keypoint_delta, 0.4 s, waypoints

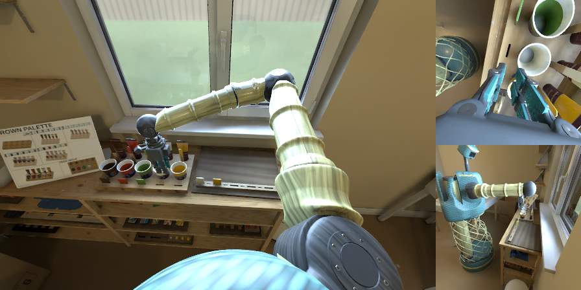R -250 584 495, -1 100 0, 7 0 100, 22. Base. Head -37 42. Camera 740, 0 67 74, 100 0 0

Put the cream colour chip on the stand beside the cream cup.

R650532508501501498502501498 B500500500
